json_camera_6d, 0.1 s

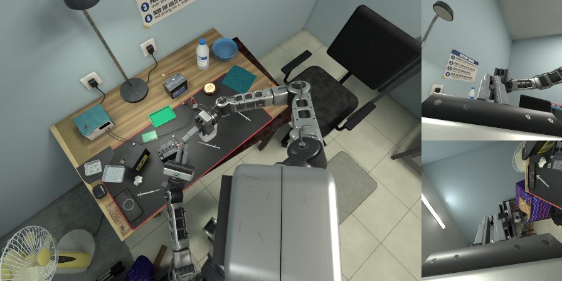R -96 -3 795, -71 66 -24, -1 34 94, 10. L -102 24 783, 22 -95 -22, 97 24 -9, 11. Base. Camera 1019, 0 -34 -94
{"right": {"position": [-0.096, -0.003, 0.795], "rotation": [-0.706, -0.667, 0.237, -0.006, 0.339, 0.941], "gripper": 0.010}, "left": {"position": [-0.102, 0.024, 0.783], "rotation": [-0.138, 0.188, -0.972, 0.966, 0.241, -0.090], "gripper": 0.011}, "base": [0.000, 0.000, 0.000]}

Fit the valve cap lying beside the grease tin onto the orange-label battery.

{"right": {"position": [-0.096, -0.003, 0.795], "rotation": [-0.706, -0.667, 0.236, -0.006, 0.339, 0.941], "gripper": 0.007}, "left": {"position": [-0.102, 0.024, 0.782], "rotation": [-0.139, 0.188, -0.972, 0.966, 0.241, -0.091], "gripper": 0.008}, "base": [0.000, 0.000, 0.000]}
